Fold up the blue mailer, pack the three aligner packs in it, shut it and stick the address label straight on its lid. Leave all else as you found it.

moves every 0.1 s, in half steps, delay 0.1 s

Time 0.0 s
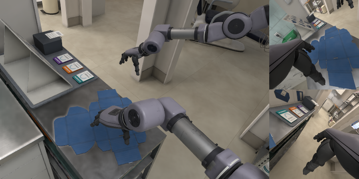C542 R515653457500600500429500571096t515488623i526605624m505606625r484606622l460602603e604566425 L502640349500600500571500429096t515512623i526395624m505394625r484394622l460398603e575580275

hold
Lm500502500
Lm500519499r501511501l500502501
Lm500544485r504542494l505524507
Lm500554462r505563467l511553495
Li500501500m500540457r503549448l512560467
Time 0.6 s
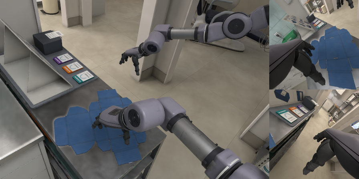C542 R515653457500600500429500571096t515488623i526605624m505606625r484606622l460602603e604566425 L502640349500600500571500429085t515512623i526395624m505429617r487425620l464414609e575580275

Lm500517470r501521458l507537454
Lr500503480l501509467
Li500499500m500501494r500501493l499498485
Lm500500495r500500495l500499494
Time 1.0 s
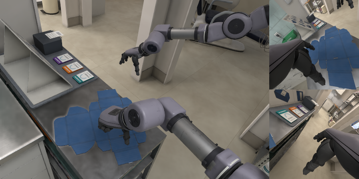C542 R515653457500600500429500571096t515488623i526605624m505606625r484606622l460602603e604566425 L502640349500600500571500429071t515512623i526396624m505457578r489460570l473463564e575580275

Rm500498500
Rm500481499r501490501l500498501
Rm500456485r504458494l505476507 Ll500500499
Rm500445462r505437467l511447495
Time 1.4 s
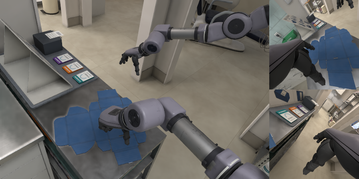C542 R515653457500600500429500571096t515488623i526605624m505593625r485599623l461600604e604566425 L502640349500600500571500429072t515512623i526395625m505457574r489460566l473463560e575580275

Ri500499500m500460457r503450447l512440467
Rm500483470r501479458l507463454
Rr500497480l501491467
Ri500501500m500499494r500499493l499502485
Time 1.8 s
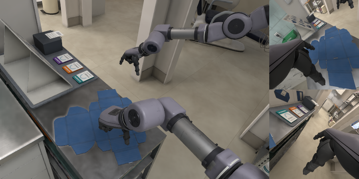C542 R515653457500600500429500571071t515488623i526604625m505543580r489540572l474536569e604566425 L502640349500600500571500429072t515512623i526395625m505457574r489460566l473462559e575580275

Ri500499501m500500495r500500495l500501494
R503492540513502512500t500503501i499492501 L504494516500506500500t500497501i500504501
R507482603534504531500t500507501i499488501 L511488537499518503500t500493501i499507501
R519476631549500545500t500510501i499488500l500500499 L518482555499526503500t500490501i499509501
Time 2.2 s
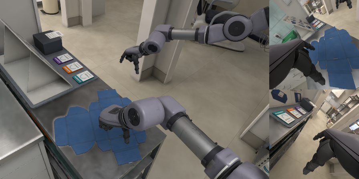C542 R514652463494600506430491571067t515489623i525599626m505543574r489540566l473538560e605568424 L502639351500600500568500427068t515511623i526398625m505457574r489460566l473462559e576580275

R524470611550492549500t500511500i499490495 L520480561501530502500t500489500i499510500
R530472570546484544500t500510498i499490491 L521480558501532502500t500490498i499510497
R534476530538476536500t500510493i499490487 L523484551499530503500t500490493i499510493
R533478506532474530500t500510489i499491489e559544476 L523486547502528504500t500490489i499509489
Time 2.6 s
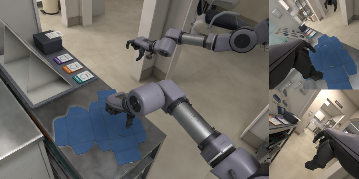C542 R518646484463586536435449556045t515504623i524583619m505543574r489540566l473538560e618578424 L507635363498600500551501414047t515496623i524412624m505457574r489460566l473462559e577586284

R526484494524478523500t500510486i499491493e538530465 L518490534501522502500t500490486i499509487
R518488486514480514500t500510490i499491497e521520461 L512494523500516500500t500490491i499509491
R515490483510484509500t500510495i499494499e519516473 L509494518500512500500t500490495i499509495
R516492485509486505500t500510499i499495500 L510496515501512502500t500489499i499510499
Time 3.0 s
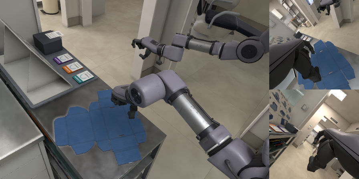C542 R522642482446574540436433537025t515517609i523571609m505543574r489540566l473538559e626585418 L510633370496600501538502408027t515483609i523425610m505457574r489460566l473462559e578589291

R518496486509486505500t500505500i500496500 L510496515501512502500t501495499i500504499r500500499
R514492486507484508500 L509496516501510502500t500501500i500500501r500500499
R519488477510478509500t500501500i500499500 L513494523502514499500t500501500i500502500r500499500
R535486453515464509500 L526494533503526501500t500499500r500500501
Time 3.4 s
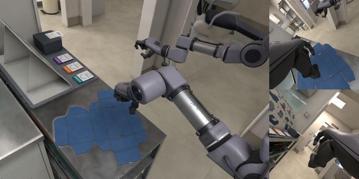C542 R525641479439569539436428526016t515524608i523566609m505543574r489540566l473538559e631588416 L512632373495600501531503405019t516477608i523430610m505457574r489460566l473462559e579590294

R549484428517450506500t500502500 L534492540502536504500t500497500i500501500
R560482419518442501500t500500499i500497499 L542494545503540503500t500493498i499507497m500500498r500500499l500500499
R568482418517440493500t500499500i500500501 L543496547505542502500t500501500i500501500m500500501r500500499l500500501
R573484420514442486500t500501500i500501500 L546498544505542502500t500502500m500500501l500500501
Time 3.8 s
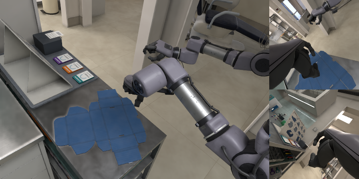C542 R535637464426563523434425494014t516525608i523565609m505543574r489540566l473538559e642592410 L520631382494600505506505400011t516473608i522436608m505457573r489460566l473462559e581593301

R586486424514444477500 L550500542506542504500t500501501r500500501
R595488437513450469500 L553504539508542503500
R607488446512454461500 L556506538509544501500l500500499
R617490459512462454500 L559506534511546500500
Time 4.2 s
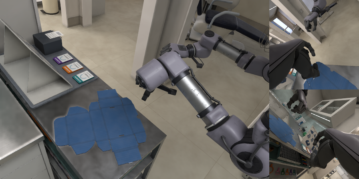C542 R553634449434575503430440461014t516526608i523567609m505543574r489540566l473538559e654595403 L530631390494599511475510404014t516474609i523434609m505457574r489460566l473462560e585595311

R630490469512470445500 L562506535513546501500
R649492474509478438500 L567508533515546500500
R632492481508486445500 L558508526513538499500
R579496492504494466500 L534504514508522499500
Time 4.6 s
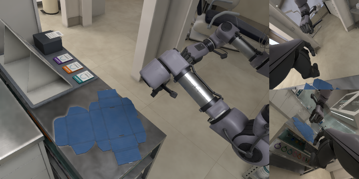C542 R582633442467594499422472444014t516526608i523567609m505543574r489540566l473538559e663596396 L543633397499598522446518418014t516474609i523434609m505457574r489460566l473462559e590596318

R524498497
R500500500
hold
B500499501
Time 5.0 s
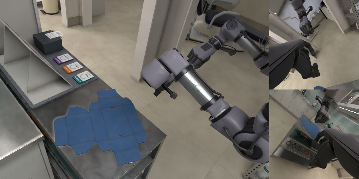C542 R589633441476597500421480442014t516526608i523567609m505543574r489540566l473538559e666596394 L546633399500597524441520422013t516474609i523434609m505457574r489460566l473462559e591596320

B501498505
B503495511
B505491519
B507486526
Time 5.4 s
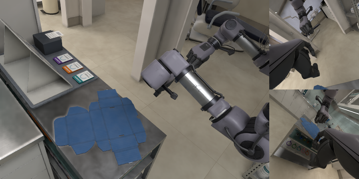C542 R587633441476597499422480441014t516526608i523567609m505543574r489540566l473538559e666596396 L545633398500597524443520420013t516474609i523434609m505457574r489460566l473462559e592596321

B509483533
B511480540
B513477546
B515474552
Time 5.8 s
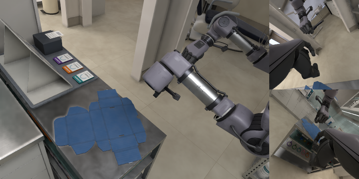C542 R581633444476597497428480433014t516526608i523567609m505543574r489540566l473538559e664596406 L544633397497597524451520415013t516474609i523434609m505457574r489460566l473462559e597596324

B516472557
B518469564
B520467569
B521465573
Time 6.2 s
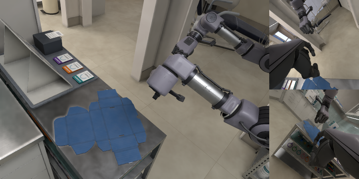C542 R570633448477597493441480422014t516526608i523567609m505543574r489540566l473538559e659596423 L542633395494597524466520408013t516474609i523434609m505457574r489460566l473462559e606596332

B523463578
B524461581
B525460583
B525459585
